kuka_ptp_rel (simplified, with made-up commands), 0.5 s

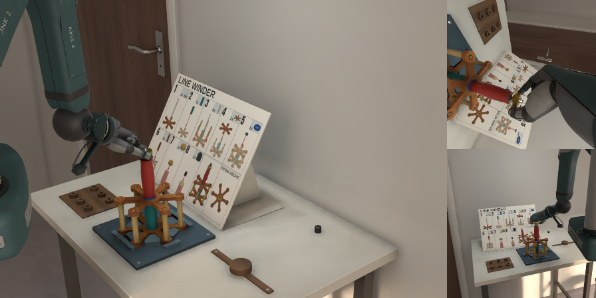R joints -46 33 143 -58 -66, 405 317 976, 80 3 -60, -4 100 0, 20, tips 15 23 124, 15 71 126, 6 44 74. Torso joints 716. Camera 184 -971 1538, 28 87 -40, 95 -31 -3

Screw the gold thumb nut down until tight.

PTP_REL {A1 -0.18, A2 -1.18, A3 -0.44, A4 3.24, A5 2.22}
GRIP(14.9)
SET_thumb({thumb_x -0.1, thumb_y 1.3, thumb_z 0.0})
SET_index({index_x 1.1, index_y -3.2, index_z -0.5})
